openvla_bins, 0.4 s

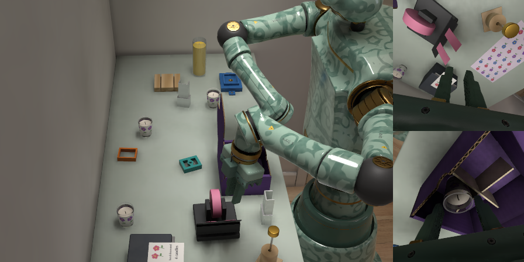R 163 66 1602, -28 60 75, -54 55 -64, 52. L 89 155 1267, -16 80 58, 48 58 -66, 20. Base. Camera 1170, 0 -76 -65

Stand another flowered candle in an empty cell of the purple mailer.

124 78 132 128 121 122 120 128 128 128 128 128 128 46 128 128 128
